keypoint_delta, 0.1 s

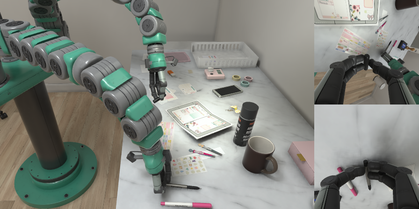R 27 608 443, 27 96 -8, 17 4 98, 4, tips 0 -11 129, 12 10 130, -12 9 129. L 14 460 707, 10 85 -52, 33 -52 -78, 6, tips 0 12 145, 12 -12 146, -12 -12 146. Camera 1364, 0 58 82, 100 -1 0

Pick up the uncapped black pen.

R472500509501500505499500496t500502499i500498499m500501500 L500500500498504506503497496t500484492i500513494m500513494
